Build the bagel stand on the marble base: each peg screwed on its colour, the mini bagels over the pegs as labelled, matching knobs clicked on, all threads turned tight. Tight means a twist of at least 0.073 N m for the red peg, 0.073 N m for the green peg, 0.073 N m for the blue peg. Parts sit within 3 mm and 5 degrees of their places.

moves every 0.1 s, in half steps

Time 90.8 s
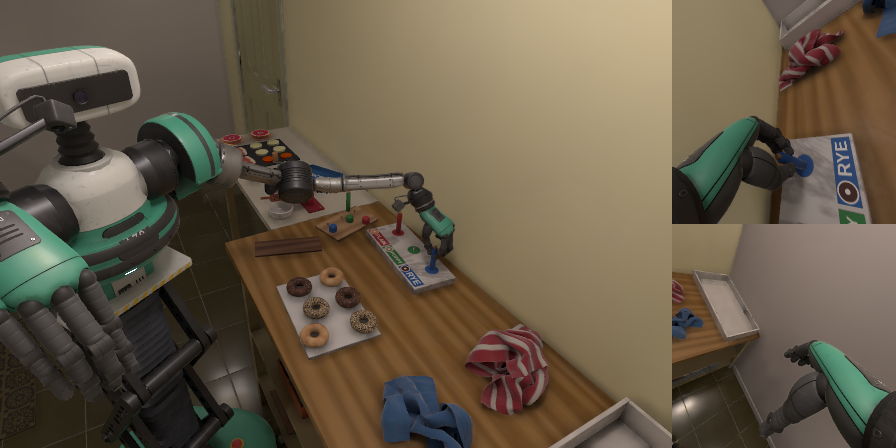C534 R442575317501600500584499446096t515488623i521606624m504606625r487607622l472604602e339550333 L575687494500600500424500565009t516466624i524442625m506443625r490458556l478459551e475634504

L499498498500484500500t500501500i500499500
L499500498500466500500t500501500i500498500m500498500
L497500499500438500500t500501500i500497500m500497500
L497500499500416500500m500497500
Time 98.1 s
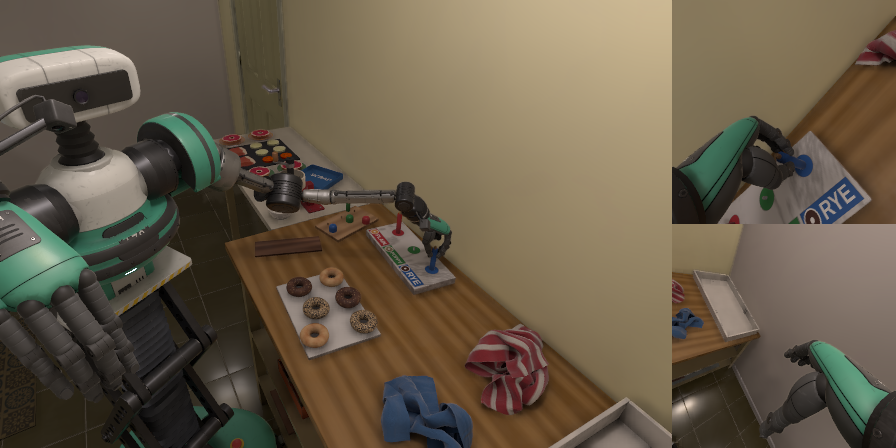C534 R442575318501600500584499446096t515488623i521606624m504606625r487607622l472604602e339550333 L574687494499600500401499487007t515464624i524444625m506441624r490460561l479461555e467644506

L502498499500592500500i498507497r500500497l500500498
L503498501500592500500
L503500501501592502500t501482493r500499498l500499498
L503500501501586502500
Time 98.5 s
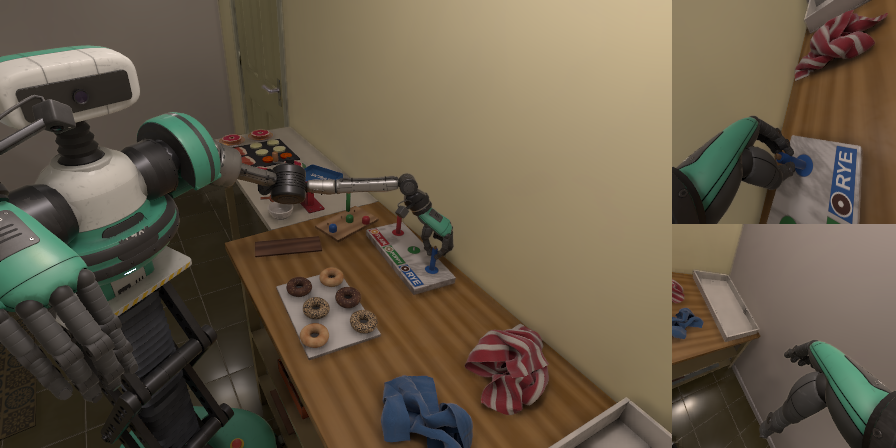C534 R441575317501600500584499446096t515488623i521606624m504606625r487607622l472604602e339550333 L574687494500600501414499551007t516464624i524443625m505442624r491460558l479460553e470638509

L502500499498556501500
L501500497498524501500r499499499l500499499
hold
hold
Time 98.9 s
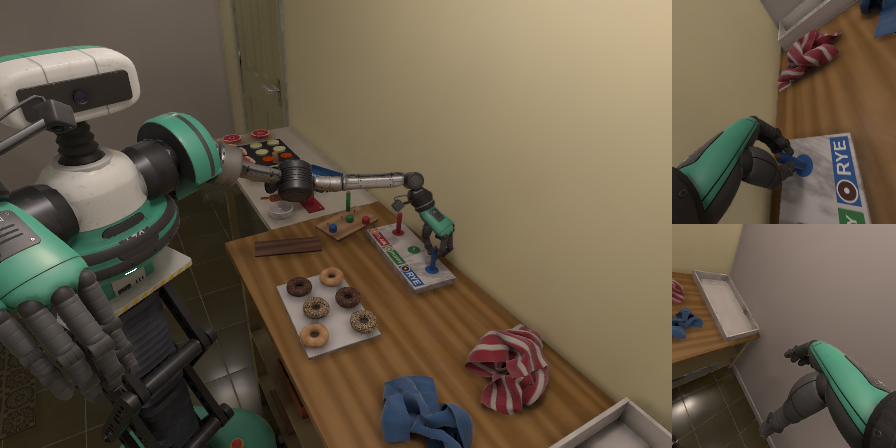C534 R442575317501600500584499446096t515488623i521606624m504606625r487607622l472604602e339550333 L574687494500600500425500566007t516464624i524443625m505442624r490459557l478459552e475634505

L501498497500498500500t500486495i499505498m500505498r500499499
L502498499500494500500t500495498i500502499m500502499r501500500
L502498499500482500500t500501500i500499500m500499500
L502498499500466500500t500501500r500501501
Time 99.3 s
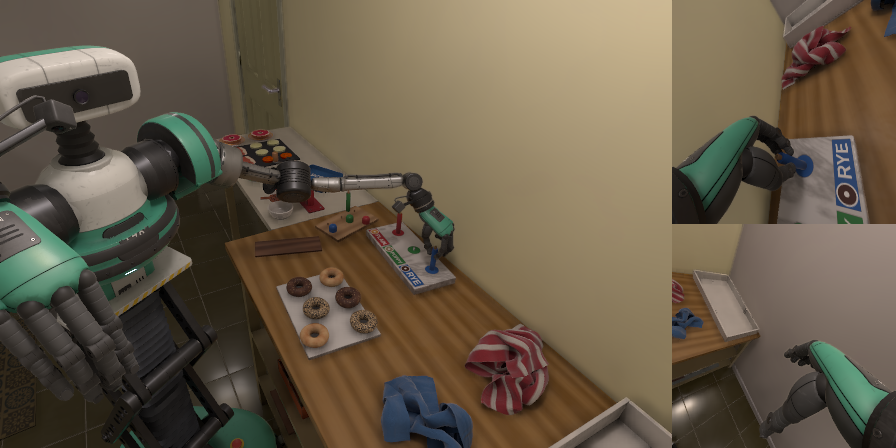C534 R442575317501600500584499446096t515488623i521606624m504606625r487607622l472604602e339550333 L574687494501600500419500559010t516467624i524442625m505441624r491459557l478459552e474635506

L501498497500440500500t500501500i500498500m500498500
L499500498498418501500t500501500i500497500m500497500
L499500496497406499500i500497500
L499500496499402498500t500501499
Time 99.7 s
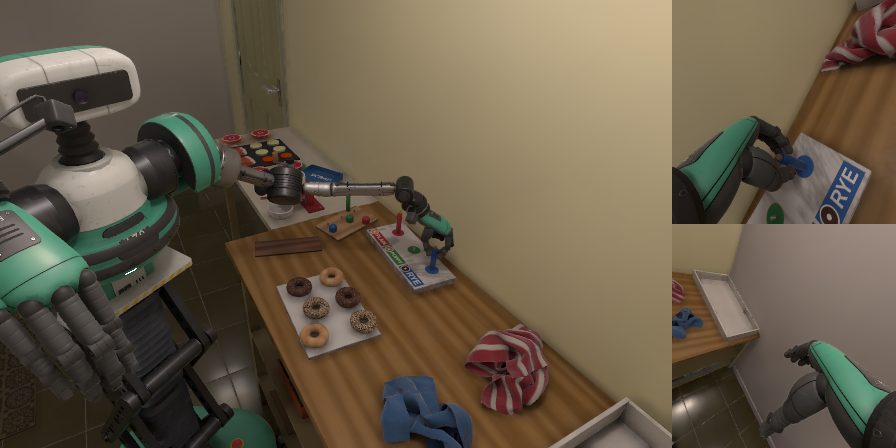C534 R442575317501600500584499446096t515488623i521606624m504606625r487607622l472604602e339550333 L574687494500600500400500504014t516468624i524439625m505438624r490460557l478459552e467641511

L499500496500400500500l500500501
L500500500500400500500t500501500i500499500m500499500r500500502
L500500500500400500500i500498501m501499501r500500504l501503503
L500500500502400499500t499501501m501499501r500501504l501503503
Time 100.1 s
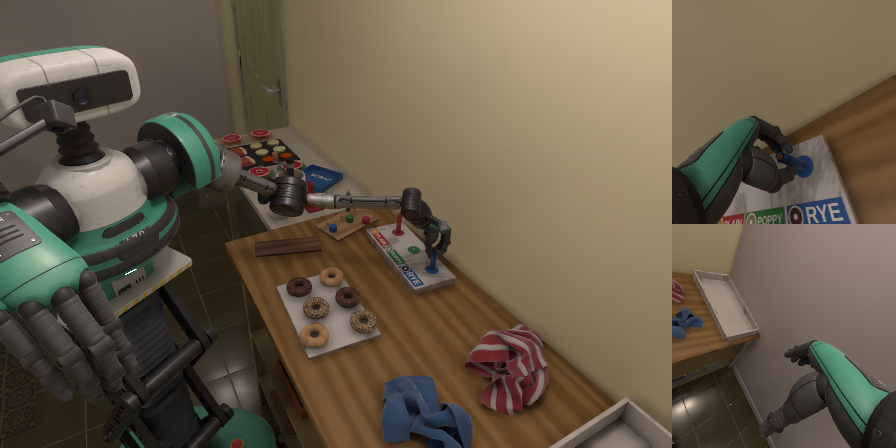C534 R442575317501600500584499446096t515488623i521606624m504606625r487607622l472604602e339550333 L574687494500600499422500437017t516469624i524437625m506437625r490460560l479461554e470644501

L497500499502404499500r500500506l501502503
L497500499500408500500m500499500l500499504
L497500499501434502500l500499504
L497498499501468502500r500500502
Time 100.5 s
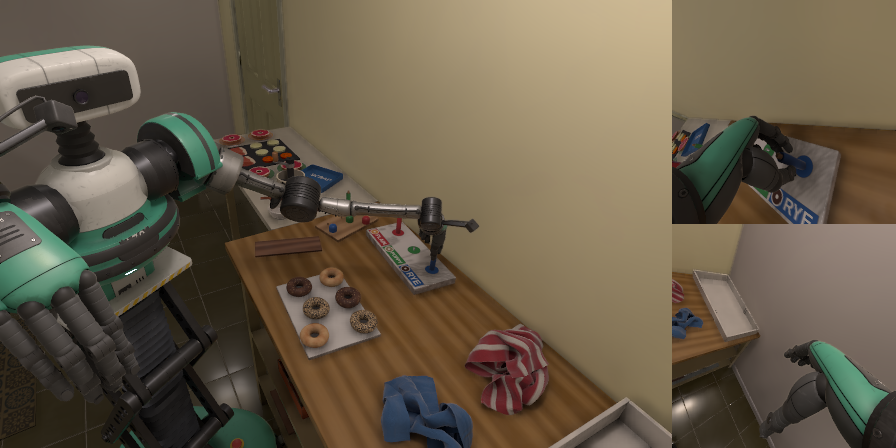C534 R442575317501600500584499446096t515488623i521606624m504606625r487607622l472604602e339550333 L575687494501600500467500406019t515470625i524437626m506436625r490460565l479461558e480636484

hold
Ll500500501
L498500501501500502500
L499500498
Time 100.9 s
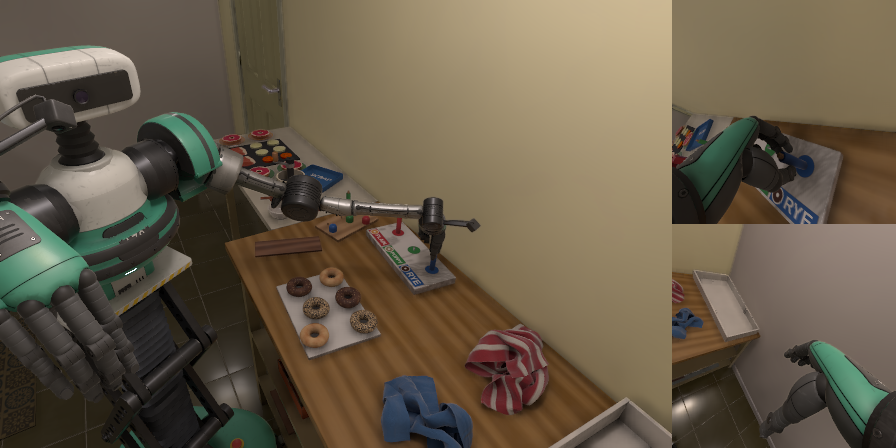C534 R442575317501600500584499446096t515488623i521606624m504606625r487607622l472604602e339550333 L574687494500600500468500405019t515470625i524437626m506436625r490460566l479461559e481635483

Lt500496500i500505500m500503500
L499500498500502500500t500494500i500506500m500505500
Li500506500
L500500500500502500500t500496500i499502499m500505500
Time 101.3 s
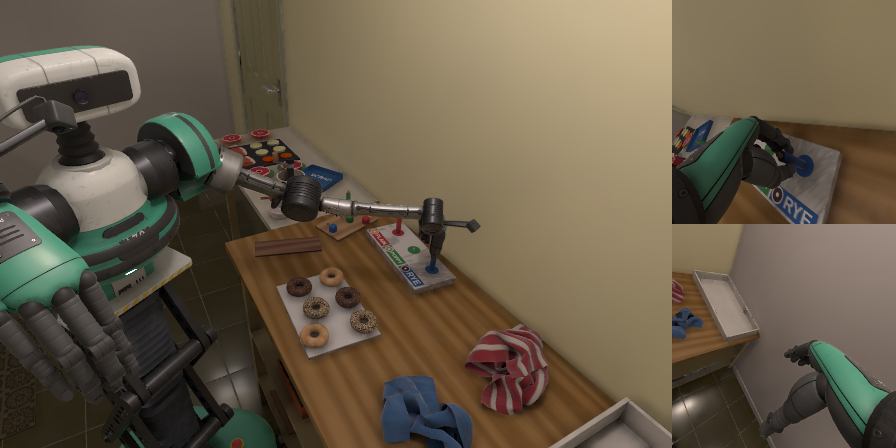C534 R442575317501600500584499446096t515488623i521606624m504606625r487607622l472604602e339550333 L574687494500600500467500405011t515466625i525440626m506440625r490460566l479461560e481635483

L500500500500508500500t500495498i499505498m500501499
L499500498500532500500t501490496i498507497m500503498r500500497l500500497
L500498500500556500500t501488495i498508497m500504497l501500497
L500498500501576502500t501488496
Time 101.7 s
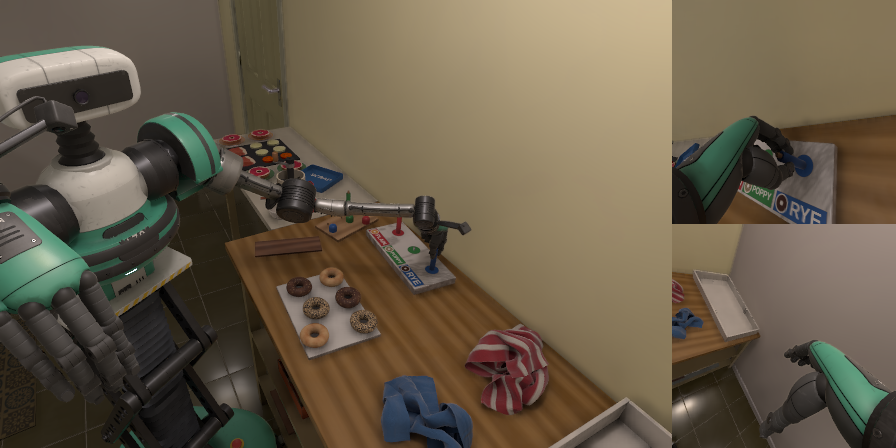C534 R442575317501600500584499446096t515488623i521606624m504606625r487607622l472604602e339550333 L574687494500600500442500418008t515464624i524441625m506441625r491460563l479461557e476640489

L500498500501588502500t501488496i498509498m500505498r500500497l501499497
L500496500500594500500e458512582
L500496500498594501500r500500497
L502498499498592501500t502485495i499509496m500506497r500500497l500500498
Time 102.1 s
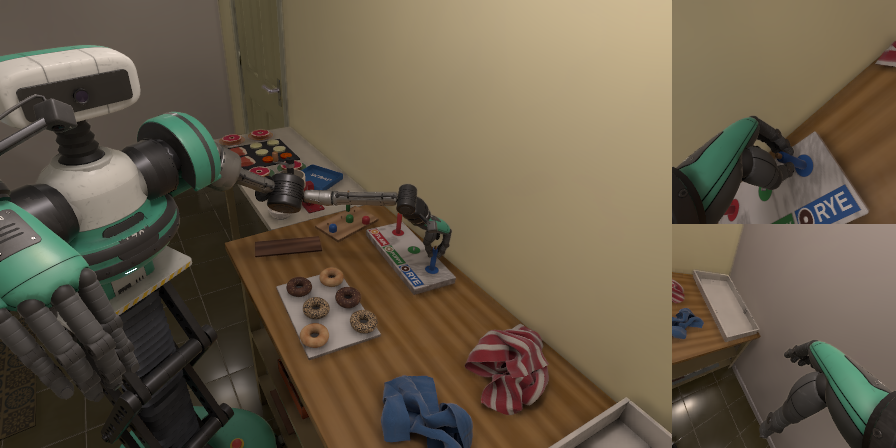C534 R442575318501600500584499446096t515488623i521606624m504606625r487607622l472604602e339550333 L574687494499600500404499472008t514464624i524442626m506441625r491460560l479460555e468643505

L502498499500592500500t502483494i498510496m500507497l500500498
L501498497500592500500t503481493m500508496r499499497l500500498
L502498499501592502500l500499498
L502500499501592502500
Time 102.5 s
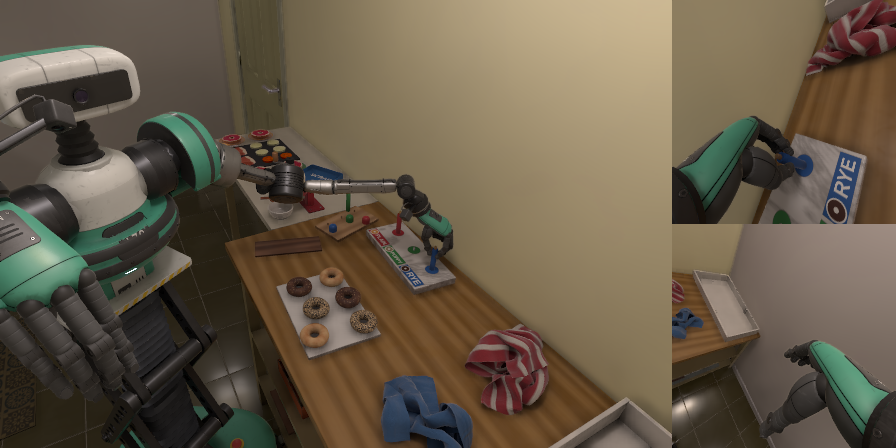C534 R442575318501600500584499446096t515488623i521606624m504606625r487607622l472604602e339550333 L574687494499600501407499538007t515465624i524443625m506442624r490459557l479459552e469639510

L502500499499584503500m499507497r500499499l500499499
L501500497498554501500
hold
Lr500498499
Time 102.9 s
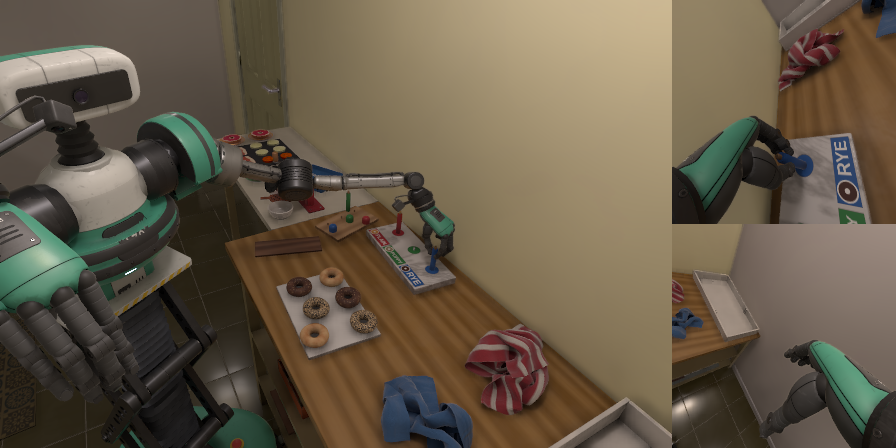C534 R442575317501600500584499446096t515488623i521606624m504606625r487607622l472604602e339550333 L574687494500600500424500565007t515465624i524443625m505443624r490459557l478459551e475633505

hold
Lt501486495i499506498m500504498r500499500
Lt500496499i500502500m500501500r500501500
L501500497500494500500t500501500i500499500m500499500
L501500497500482500500t500501500i500498500m500498500r500501500
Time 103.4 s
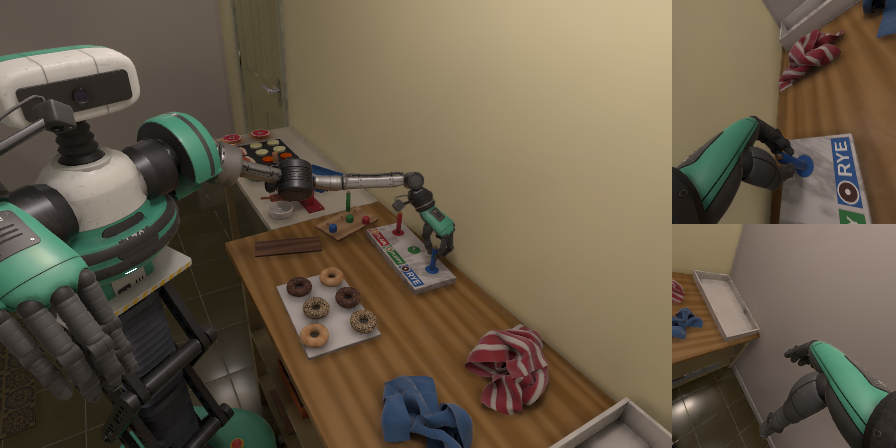C534 R442575317501600500584499446096t515488623i521606624m504606625r487607622l472604602e339550333 L575687494501600500423501564009t515467624i524442626m505442624r490458556l478459551e475633505

L499500498501464502500t500501500i500497500m500498500
L497500499500438500500t500501500i500497500m500497500
L497500497499416498500t500502499i500497500
L499498496499408498500
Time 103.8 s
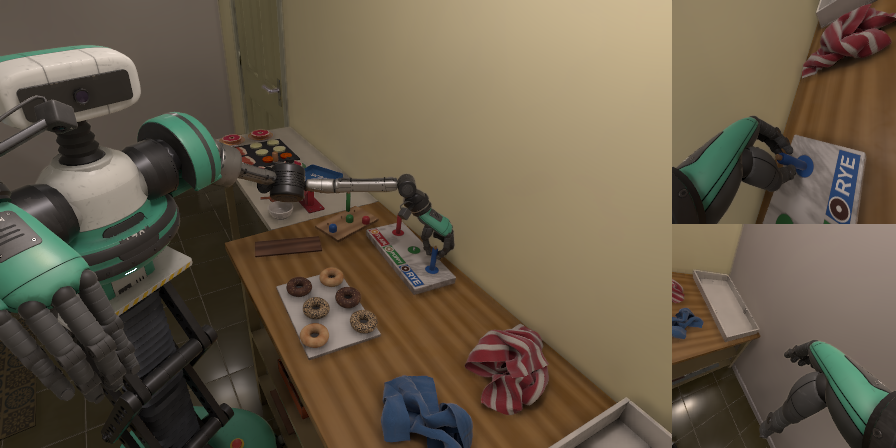C534 R442575317501600500584499446096t515488623i521606624m504606625r487607622l472604602e339550333 L574687494500600501404500528015t515469624i524439626m505439624r490459556l478459551e468639511

L499498496497404499500i500497500m500498501r500501502l500501501
L499500498497404499500m501498501r500501504l500501503
L500502500500404500500t500500501l500501503
L502500499500404500500
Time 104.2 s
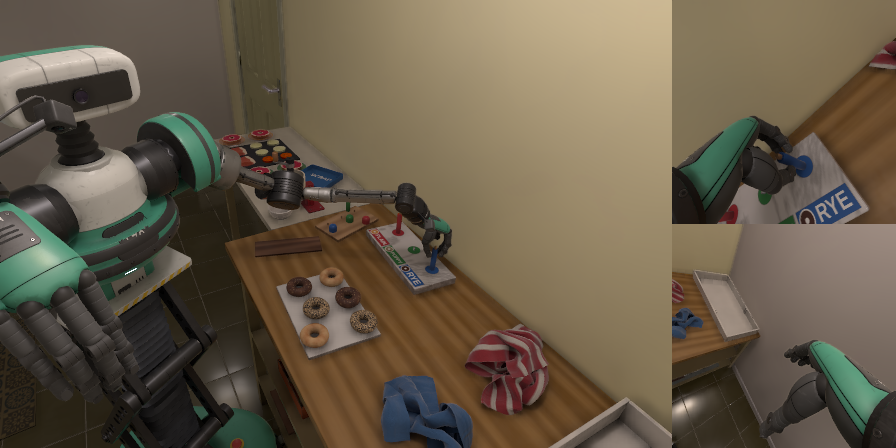C534 R442575317501600500584499446096t515488623i521606624m504606625r487607622l472604602e339550333 L574687494500600499408500461019t515470624i524436626m506437625r490460560l478460554e469643506

L499500498500402500500m500499500r500500502l500500502
L497500499500402500500r500500502
L498500501501412502500l500500502
L497500499501446502500r500500502
